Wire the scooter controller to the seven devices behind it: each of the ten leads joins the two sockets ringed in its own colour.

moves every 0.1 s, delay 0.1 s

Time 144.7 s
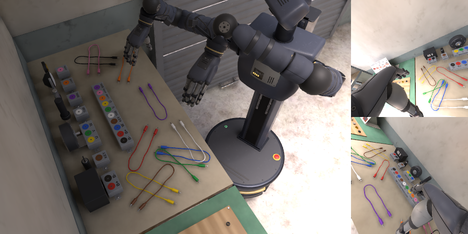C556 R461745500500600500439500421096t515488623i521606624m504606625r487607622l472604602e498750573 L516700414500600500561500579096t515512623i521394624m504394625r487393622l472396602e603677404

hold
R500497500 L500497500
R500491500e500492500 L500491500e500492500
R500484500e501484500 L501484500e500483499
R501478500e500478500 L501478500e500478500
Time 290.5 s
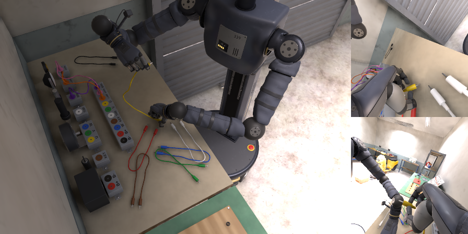C556 R471718454548587493550466420001t518534606i519556608m506545562r490543556l478542551e445745525 L478802450465593486537500407008t517470606i518436607m507457574r490460566l479461559e577766417

Lt500498500i500505500
Lt500497500i500505500
Lt500497500i500505500
Lt500497500i500505500
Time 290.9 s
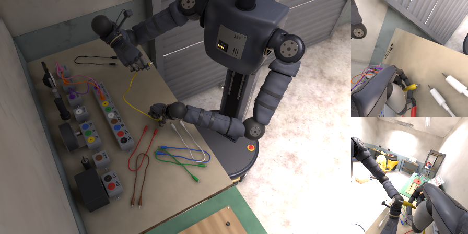C556 R471718454548587493550466420001t518534606i519556608m506545562r490543556l478542551e445745525 L478802450465593486537500407003t517467606i518441608m507457574r490460566l479461559e577766417

Lt500500499i500501499
Lt501497498i501503497m500500498r500500498l500500499
Lt501494497i501506496m500500497r500500497l501500497
Lt501493496i501507496m500500497r500500497
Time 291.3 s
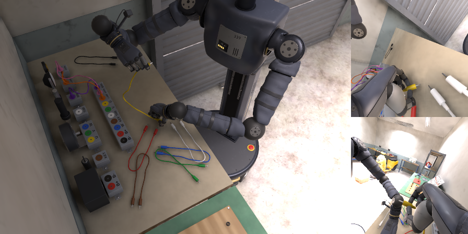C556 R471718454548587493550466420001t518534606i519556608m506545562r490543556l478542551e445745525 L478802450465593486537500407002t517467606i519443607m507457573r490460565l478461559e577765417

Lt501492497i502508497m500500497r500500497l501499497
Lm500500497r500500497
Lm500500497r500500497l500500498
Lm500500497r500500497l500500498
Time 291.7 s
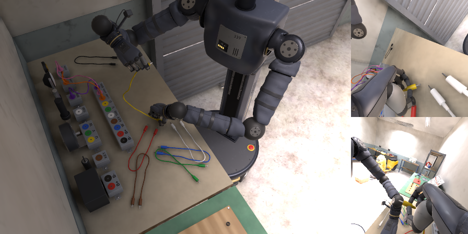C556 R471718454548587493550466420001t518534606i519556608m506545562r490543556l478542551e445745525 L478802450465593486537500407001t518466606i520444608m507457569r490460561l479460555e577765417

hold
R500500499 L500499499t501492496m500500497r500499497l500499498
R500505496 L501491498
R501510492500500501500 L503479497499499501500
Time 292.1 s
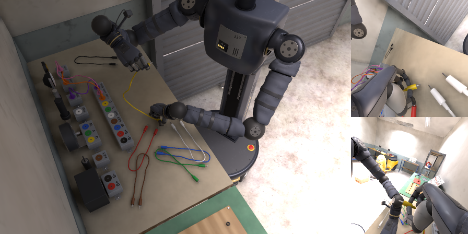C556 R471719454548587493550466420001t518534606i519556608m506545562r490543556l478542551e445746524 L478800450465593486537500407001t518466606i520444608m507457565r490459558l479460552e577765417

R502514489499502505500 L505464495499495502500m500499498r500499499l500499499
R502517487497504511500 L507452492498490504500e505494490
R503518487495506518500 L511446487497486505500
R503517487494508522500 L515446483497483506500m500499499r499499499l500499499
